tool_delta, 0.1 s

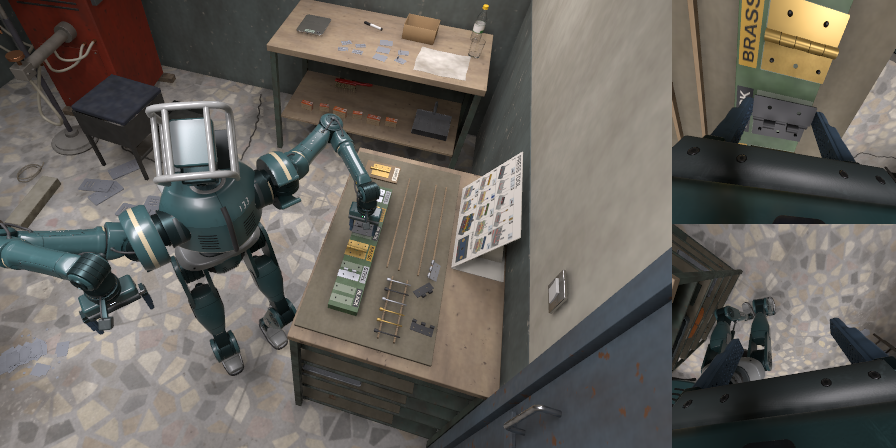R -462 967 441, 0 100 0, -83 0 -56, 110. L 163 1247 934, 0 100 0, -96 0 28, 74. Base. Camera 1317, 4 79 61, 100 -5 0

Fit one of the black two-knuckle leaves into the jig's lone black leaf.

L500501500500500500485 B500500500
